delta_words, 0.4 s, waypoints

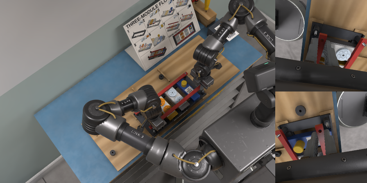R 195 1397 692, 0 100 0, 63 0 -78, 15. L -45 1397 495, 0 100 0, -64 0 77, 15. Base. Camera 1499, -8 90 43, 100 9 0

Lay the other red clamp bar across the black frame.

R right 9 down 13 near 14 tipaway 0 close 15 L right 9 down 14 near 13 tipaway 0 close 15 B500500500
